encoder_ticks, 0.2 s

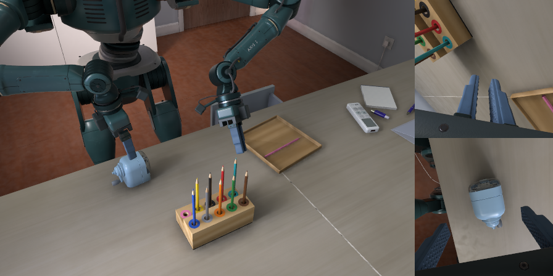R joints 78 37 -90 112 -99 80 -23, 389 -88 143, -3 12 -99, 99 15 -2, 100. L joints 80 51 -111 116 29 -60 138, 494 208 100, 61 0 -79, -59 66 -46, 16. Torso joints 403. Base. Camera 1124 -171 762, -70 31 -65, 40 92 0
2930,2466,1020,3325,927,2963,1784,100,2962,2631,782,3370,2380,1363,3615,16,403,0,0,2048

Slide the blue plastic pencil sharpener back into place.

2939,2414,990,3309,895,3005,1822,100,2970,2700,794,3373,2467,1440,3603,16,403,0,0,2048
